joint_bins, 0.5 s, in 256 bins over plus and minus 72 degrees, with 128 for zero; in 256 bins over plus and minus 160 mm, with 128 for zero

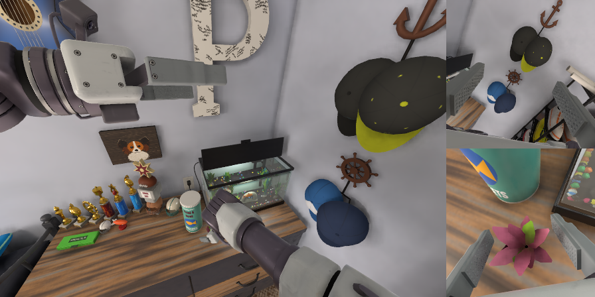R joints 75 -18 142 68 36 -37 -6, 622 -98 44, 53 38 -75, 58 -81 0, 86. L joints 98 28 -31 126 -62 -3 -34, 397 -68 800, 26 -96 -7, -92 -27 30, 104. Torso joints 891. Camera 143 -27 829, 83 -27 -49, -31 -95 0

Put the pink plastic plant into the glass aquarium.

128 128 127 127 129 129 128 73 128 128 128 128 128 128 128 255 128
